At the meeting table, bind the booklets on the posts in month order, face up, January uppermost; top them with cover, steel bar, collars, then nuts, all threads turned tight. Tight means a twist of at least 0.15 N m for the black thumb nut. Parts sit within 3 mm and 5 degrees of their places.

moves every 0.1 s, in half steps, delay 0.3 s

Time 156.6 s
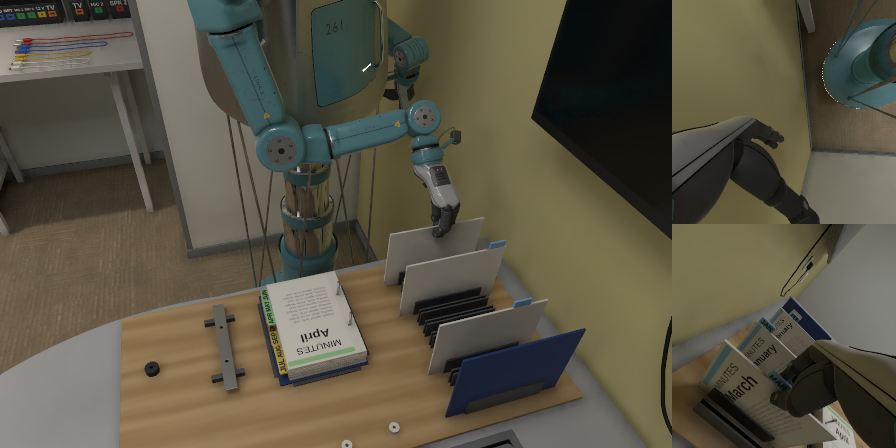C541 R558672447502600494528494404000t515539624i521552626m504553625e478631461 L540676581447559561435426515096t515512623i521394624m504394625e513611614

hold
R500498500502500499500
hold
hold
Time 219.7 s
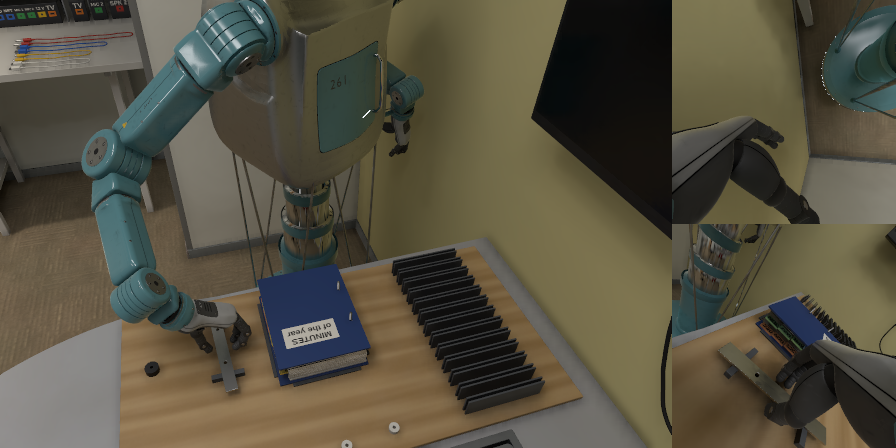C541 R451703398500600500594500535034t515523624i521571626m504572626e405633448 L540702581447559561435425515096t515512623i521394624m504394625e507634609

Ri500494500m500494500
Rt500505500i500494500m500494500
Rt500504500i500494500m500494500
Rt500499500i500494500m500494500
Rt500505499i500495499m500498499
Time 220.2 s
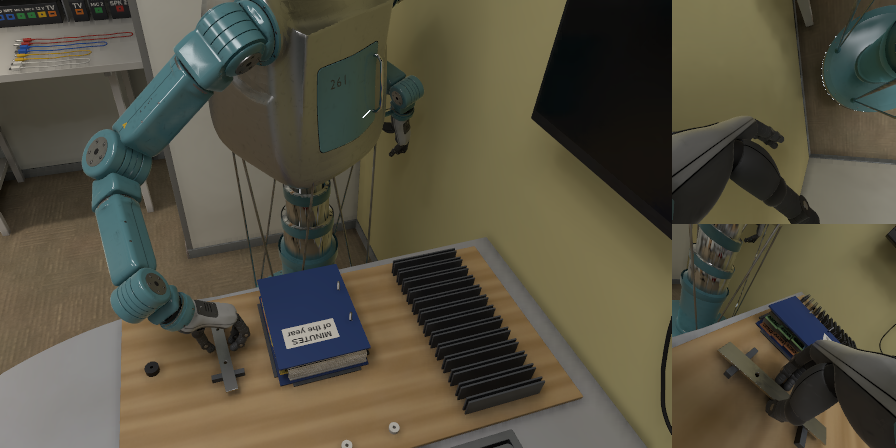C541 R451703398500600500594500535025t515527624i521567626m504567626e405633448 L540702581447559561435425515096t515512623i521394624m504394625e507634609

Rt502518494i499489495m501495497
Rt503531488i499483492m501493495
Rt504533486i499480491m501491495
Rm500490496
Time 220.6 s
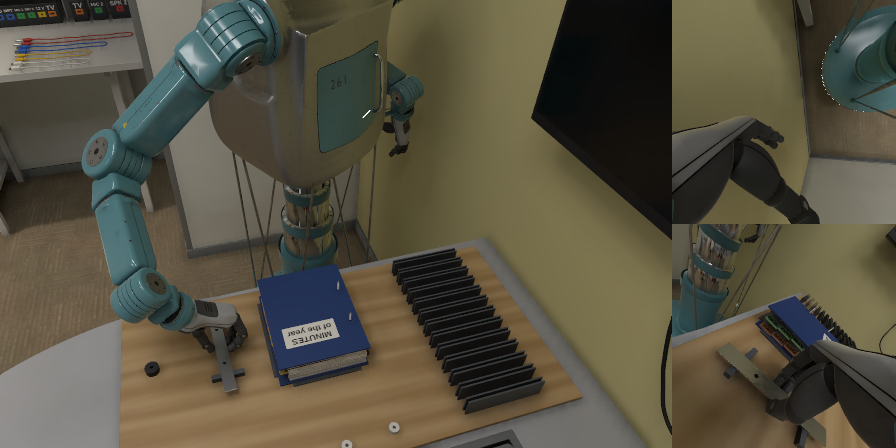C541 R451703398500600500594500535019t515527625i521561626m504561626e405633448 L540702581447559561435425515096t515512623i521394624m504394625e507634609

hold
Rm500489496
Rt504530487
hold
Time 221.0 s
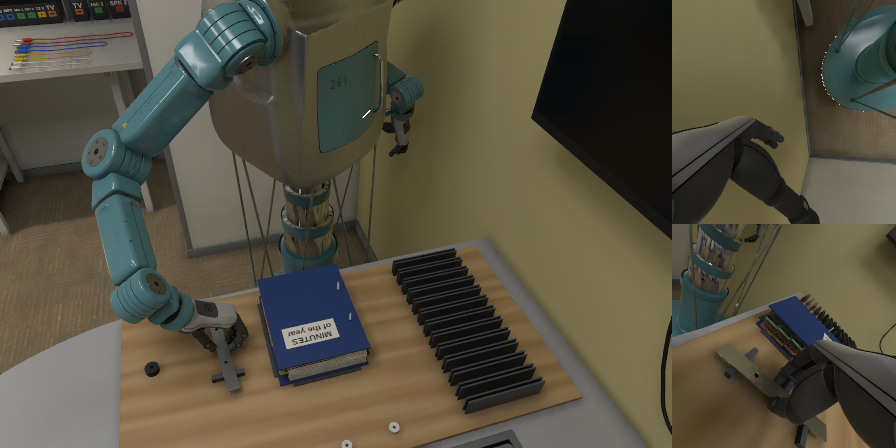C541 R451703398500600500594500535016t515530624i523561625m505562625e405633448 L540702581447559561435425515096t515512623i521394624m504394625e507634609

R500496500
R506480501502500499500
R515462503
R536440507503500498500
R559426515503500498500
R583428522502500496500
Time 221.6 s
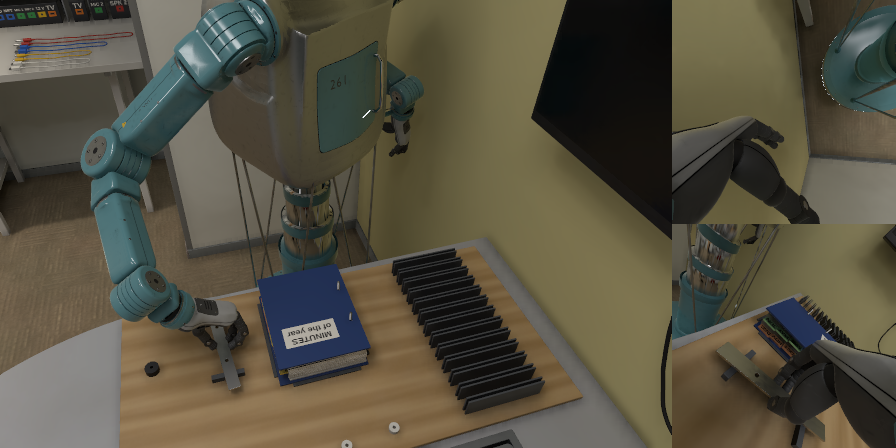C541 R452700398500600501594500534016t515531624i523561625m504562625e404633448 L540702581447559561435425515096t515512623i521394624m504394625e507634609

R599440530
R613458534498500497500
R621476535
R622490537499502498500
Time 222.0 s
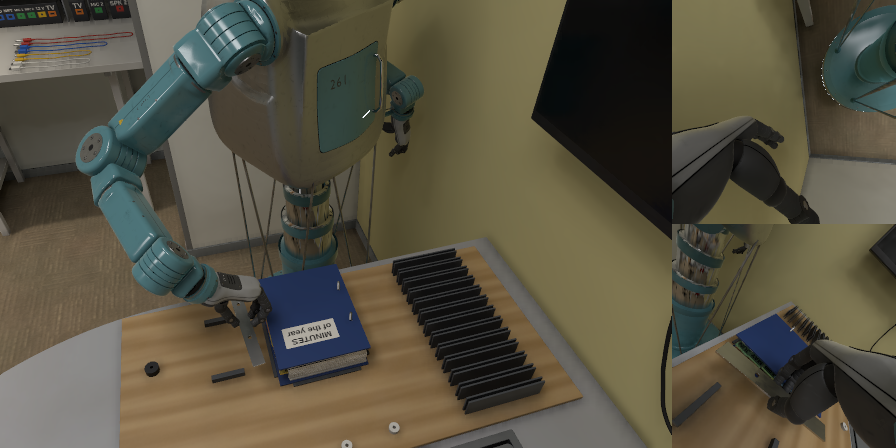C541 R466686402502600502594497534016t515531624i523561625m504562625e403631447 L540702581447559561435425515096t515512623i521394624m504394625e507634609

R617496536498504501500e555538470
R600500531498506501500
R582500525500506500500
R563502520500506500500
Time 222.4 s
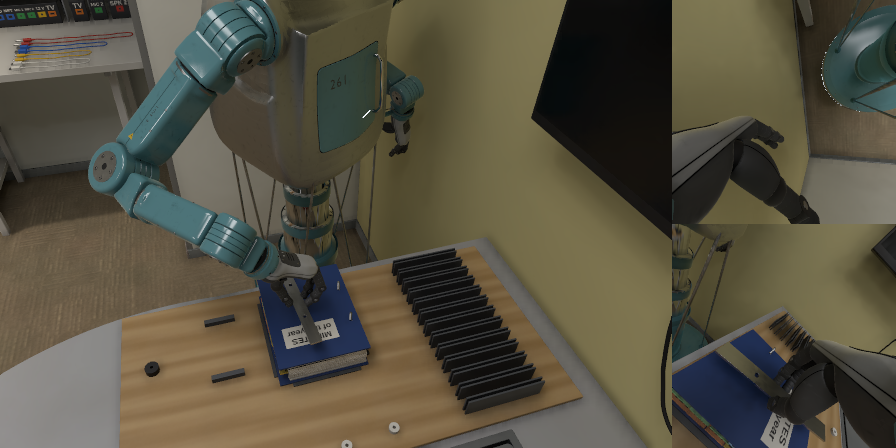C541 R488682408502600500594498534016t515531624i523561625m504562625e410635440 L540702581447559561435425515096t515512623i521394624m504394625e507634609

R547504515501504502500
R530508510501504502500
R518512507
R508508504
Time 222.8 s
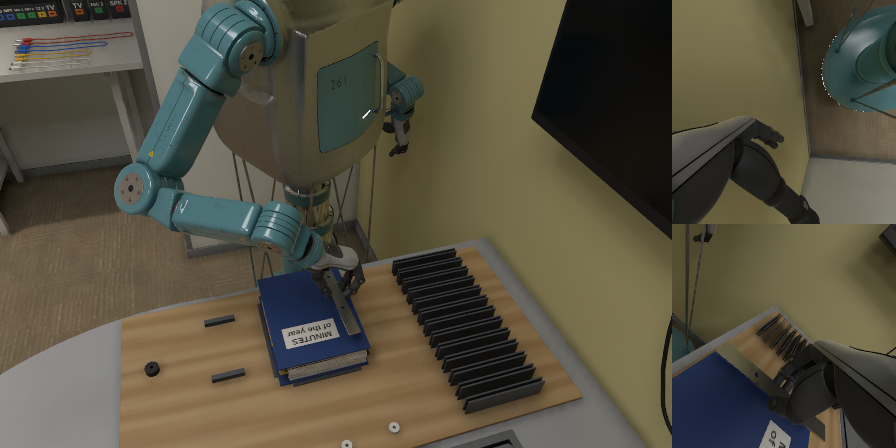C541 R507682414501600500595500530016t515531624i523561625m504562625e421642436 L540702581447559561435425515096t515512623i521394624m504394625e507634609

Rt505531487i497479491
hold
hold
hold
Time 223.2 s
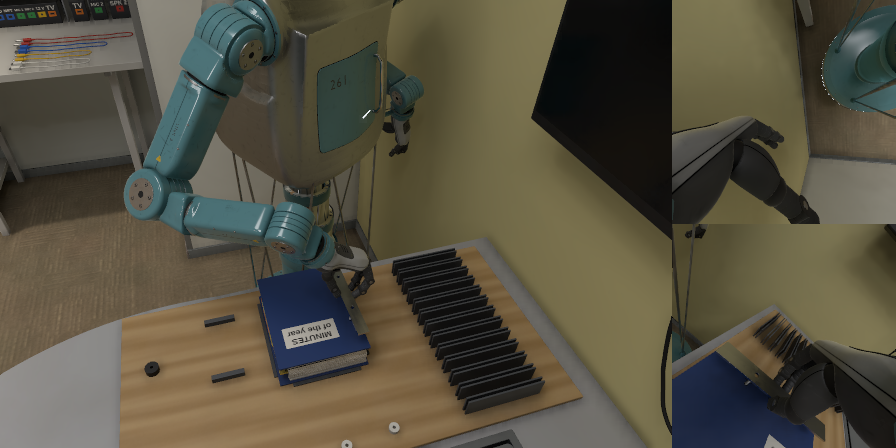C541 R510684415500600500596500528016t515531624i523561625m504562625e424644436 L540702581447559561435425515096t515512623i521394624m504394625e507634609

hold
R500500500
hold
hold
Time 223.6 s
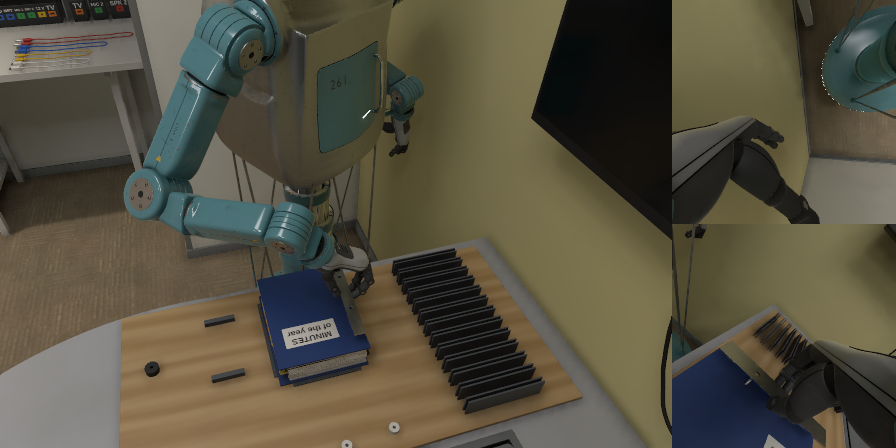C541 R510684415500600500596500528016t516530624i521561625m504561625e424644436 L540702581447559561435425515096t515512623i521394624m504394625e507634609

hold
R500500500499498498500
R500504500499494498500
R499508498
R500508500
R500506500
R500508500
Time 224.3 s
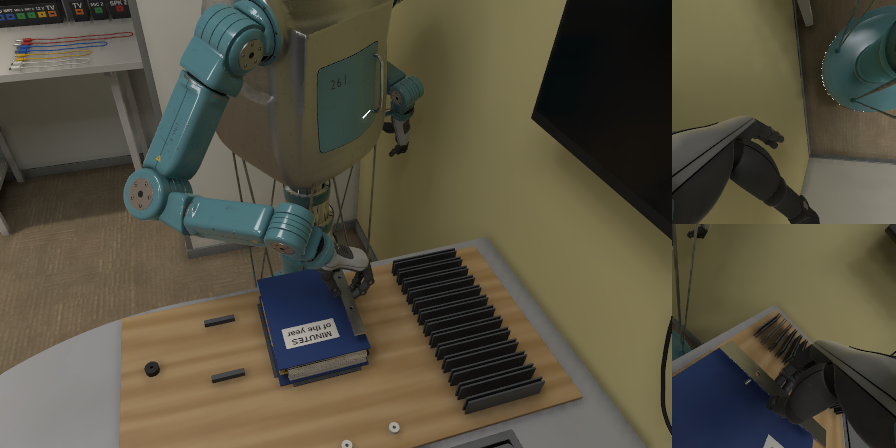C541 R510684415501600500596499529016t517530624i521561625m504561625e424644436 L540702581447559561435425515096t515512623i521394624m504394625e507634609

R500508500
R500510500
R500510500
R500510500t502531487
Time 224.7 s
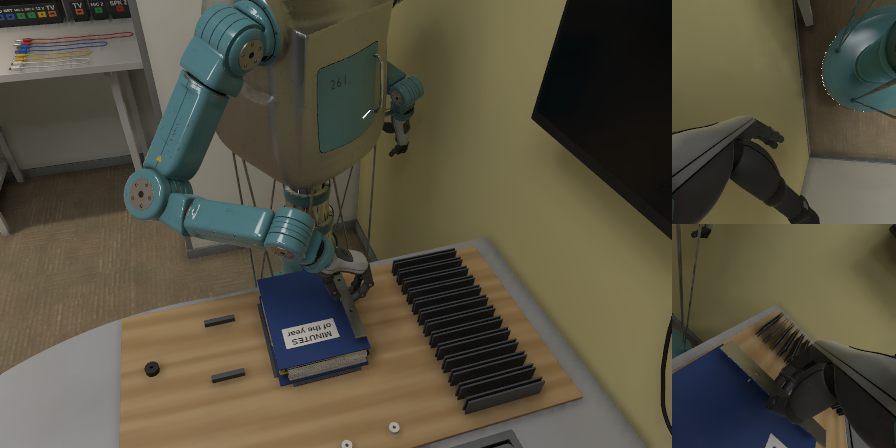C541 R510686415501600500595499531016t517530624i521561625m504561625e424644436 L540702581447559561435425515096t515512623i521394624m504394625e507634609

R500508500
R500508500
R500510500
R500510500
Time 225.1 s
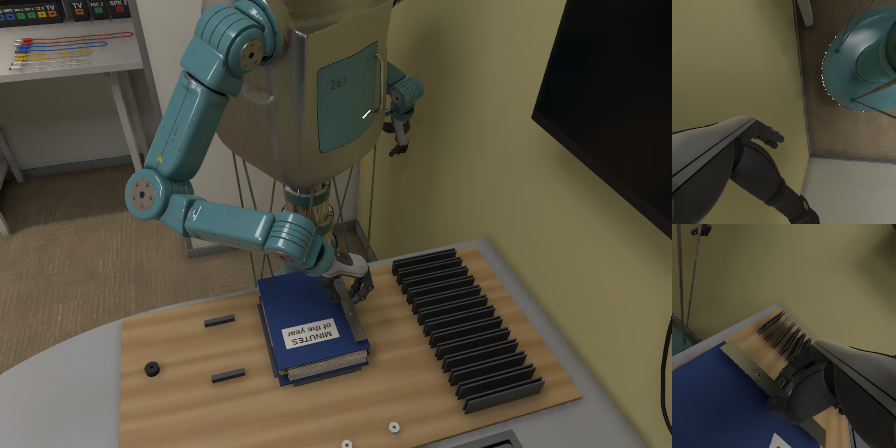C541 R510688415501600500595499531016t516530624i521561625m504561625e424645437 L540702581447559561435425515096t515512623i521394624m504394625e507634609

R500508500
hold
R500500500
hold
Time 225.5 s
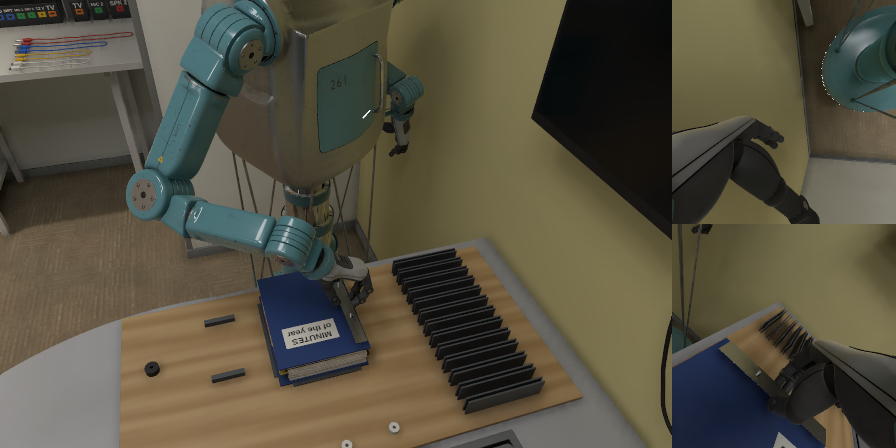C541 R510690415501600500595499531016t516530624i521561625m504561625e425645437 L540702581447559561435425515096t515512623i521394624m504394625e507634609

R500500500
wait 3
Rt502526490i499482493m500491496
Rt501511497i500492498m500496499
Rt500499500i500501500m500501500
Rt500499500i500501500
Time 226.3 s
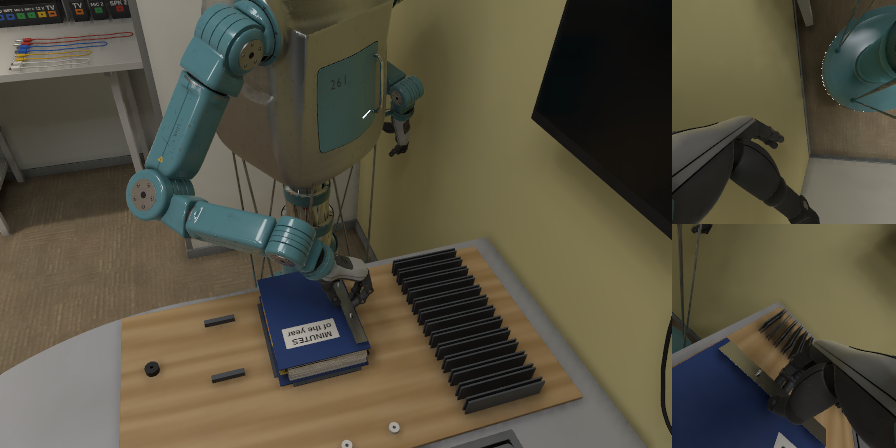C541 R510690415501600500595499531016t516530624i521561625m504561625e425645437 L540702581447559561435425515096t515512623i521394624m504394625e507634609

Rt500499500i500502500m500502500
Rt500499500i500502500m500502500
Rt500496500i500504500m500505500
Ri500504500
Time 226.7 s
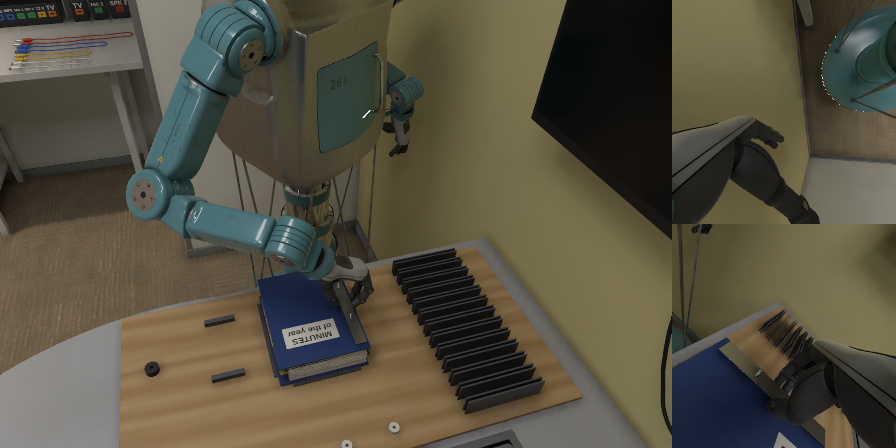C541 R510690415501600500595499531020t515528624i521563626m504563626e425645437 L540702581447559561435425515096t515512623i521394624m504394625e507634609

Rt500496500
hold
hold
R500488500
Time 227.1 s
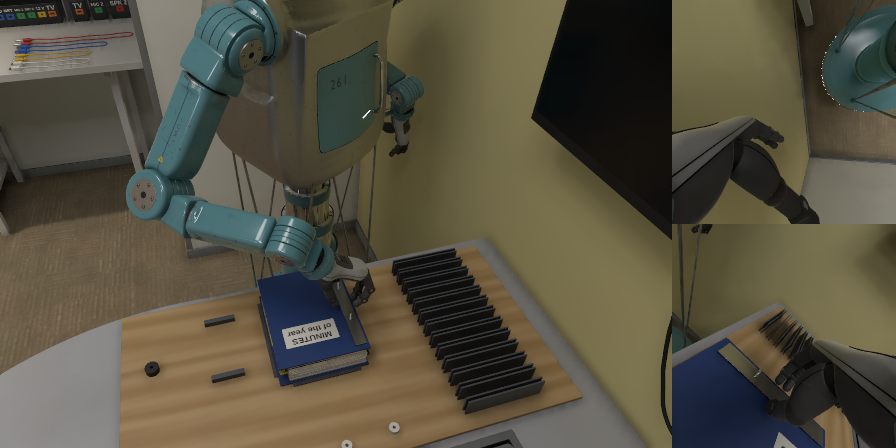C541 R510690415501600500595499531026t515526624i521566626m504567625e425645437 L540702581447559561435425515096t515512623i521394624m504394625e507634609

R498472501
R500468500t500501501
R500474500500498500500t500502500
R500484500
